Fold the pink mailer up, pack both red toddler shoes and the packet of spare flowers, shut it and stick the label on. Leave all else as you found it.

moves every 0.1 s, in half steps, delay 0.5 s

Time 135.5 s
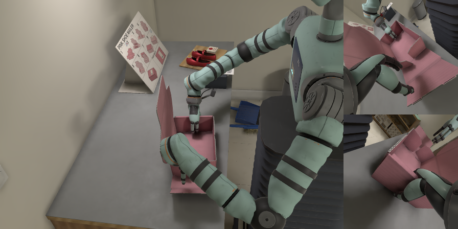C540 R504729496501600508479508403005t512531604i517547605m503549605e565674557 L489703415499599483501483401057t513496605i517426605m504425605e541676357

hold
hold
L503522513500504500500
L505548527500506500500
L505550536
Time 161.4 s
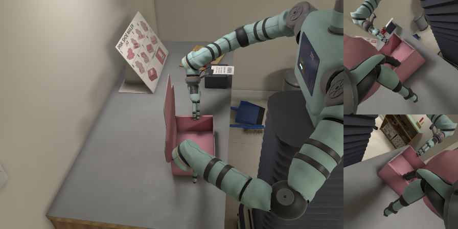C540 R506712508500600504492504400081t513490603i518592603m504592605e563663571 L499710425500600499492499400081t512511603i518412604m503407604e551663359

hold
Ri501483505m499491501
R500498502500500500500 L500498502500500500500m501516502
Ri500483505m500491501
R498494508t500508501i500496501m500499500 L498498498494500501500t500491501i500503501m500502500
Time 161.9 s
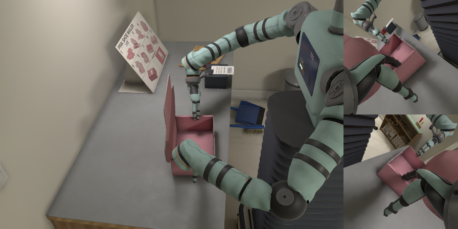C540 R506712507500600504492504400081t513490603i518591603m504591605e563663571 L499710425500600500492500400081t512511603i518414605m503409605e551663359

R497476514t500511503i499496501m500498500 L500490492485500501500t500485501i500497499m499498499
R500454520504502501500t500523503i499489502m500494500 L500472488485496501500t500485501i500496499m499498499
R508438532500508500500t501533501i499480503m500489500 L506450483494490501500i500495499
R516436552496518501500t502536497i499475503m500487500 L510446471502484500500t500497501i500502500m499512502
R525448579495528503500t502527495i499475502m500488500 L513460454506476501500t501486501i500512502m499524506
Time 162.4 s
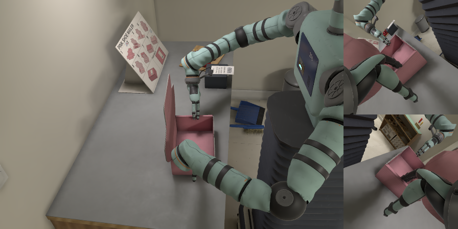C540 R505711507501600504492504400081t513491604i518585605m503586606e563663571 L499709426500600501492501400081t512509603i517420607m505412606e551663358

R526466603496530501500t499478499i500496501m500495501 L515474438508468502500t502473498i500522502m498538512
R522478604496524499500t498474500i501508497m500498500 L519478445512466502500t503465492i500526498m500526502
R515486605498518500500t499469500i501517497m500505499 L519482449512466502500t499507499i500502498
R513490605500514500500t500484498i501511497m500505499 L518484451512466502500
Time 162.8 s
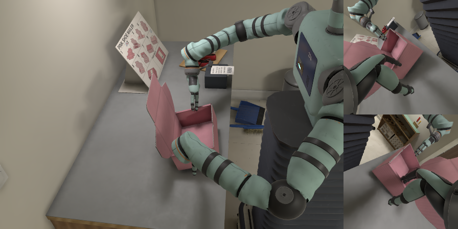C540 R506701511501600503487503401054t513516607i518584606m503583605e563658575 L499702424500600497496497400080t513495604i517416606m505389598e551659356

R511490604500514498500t500491499i500507498 L522486453511466504500
R513488605500514498500 L525486456511466508500
R516488603502514500500 L527486457511468508500
R516490603502514500500 L529486457509468508500
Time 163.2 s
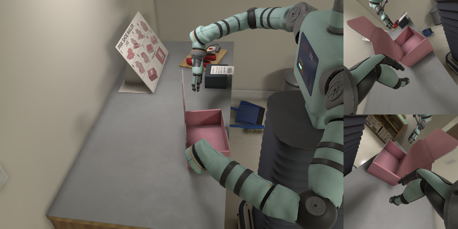C540 R510694533500600500468500405051t513510606i517572608m503575606e578650588 L502696412498600504520504402024t515469602i517441607m504424606e561654345

R513490605500514498500 L529486459509466508500
R513488605500514498500 L527486459511466508500e569470481
R514488603502514500500 L525488458509468508500e566474487
R514490603502516500500 L525488458509468508500e565476491
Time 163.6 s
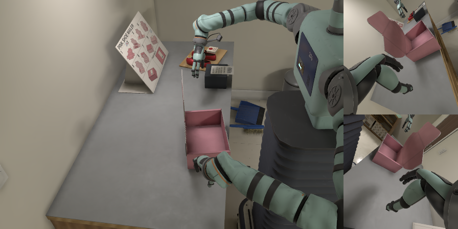C540 R513692556500600499458499409069t513499604i518580605m503580605e590643594 L507693402492599511544514411049t512491605i517430606m504429605e577650336

R511490586502512500500 L527486459509468508500e566482495
R507494544502506500500 L529486459511468508500e575502501
R504498511 L527486457511466508500
L528486455509466508500
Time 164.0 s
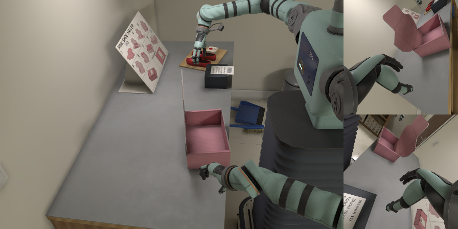C540 R516690582500600499447499415069t513498604i518580605m503580605e598637597 L513690392481597515566524429050t512492605i517429606m504429605e596641329

L522490462507472507500
L513494478504484503500
hold
hold
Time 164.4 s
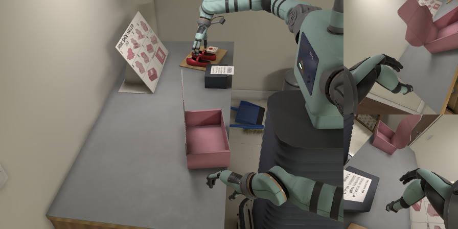C540 R518689594499600499442499418069t513498604i518580605m503580605e598636597 L518687383471594517580533450050t512492604i517429606m504429605e612641329

hold
hold
hold
L500500498
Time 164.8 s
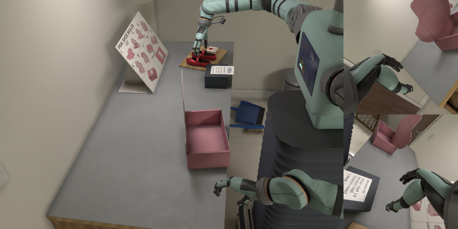C540 R518689594499600500442500418069t513498604i518580605m503580605e598636597 L521685378466593516585537462050t512492604i517429606m504429605e621645332

hold
hold
hold
B500493500
B499480500
